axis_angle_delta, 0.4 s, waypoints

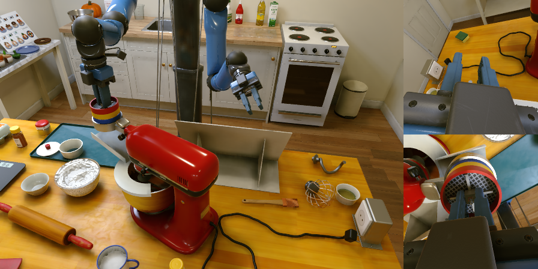R 702 39 385, 0 0 -100, -27 -96 0, 15. L 533 493 361, 80 49 -34, 26 -80 -54, 27. Base. Camera 1335 587 837, -76 -26 -60, -33 94 1

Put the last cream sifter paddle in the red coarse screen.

right position: 0.0 0.0 0.2; rotation: 0.99 0.04 -0.10 0.1; gripper: 3.3
left position: 0.0 0.0 0.0; rotation: -0.66 0.75 -0.04 0.1
base: 0.0 0.0 0.0
